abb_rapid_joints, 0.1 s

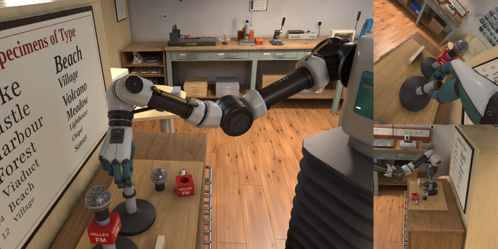R joints 61 9 58 39 -101 -56, 636 -219 149, 0 -1 -100, 45 89 -1, 17, tips 16 29 125, 24 61 125, 7 62 125, -9 40 59, -21 40 53. Torso joints 433. Base. Camera 717 385 597, -35 -82 -45, -92 40 -3
MoveAbsJ [60.8,9.0,58.3,39.4,-101.4,-56.5], vmax, fine, tool0;
g_MoveTo 17.3;
Set_thumb [16.4,29.3,124.7];
Set_index [24.0,61.1,124.7];
Set_middle [6.7,62.1,125.4];
Set_ring [-9.5,39.9,58.9];
Set_little [-21.1,40.1,53.3];
Set_torso [432.6];
Set_base [0.0,0.0,0.0];

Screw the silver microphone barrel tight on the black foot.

MoveAbsJ [59.3,8.7,61.3,38.4,-100.8,-52.6], vmax, fine, tool0;
g_MoveTo 2.5;
Set_thumb [18.4,60.3,111.7];
Set_index [21.4,48.6,120.7];
Set_middle [5.1,47.2,118.4];
Set_ring [-9.5,40.0,57.4];
Set_little [-20.7,40.2,52.6];
Set_base [0.0,0.1,0.0];
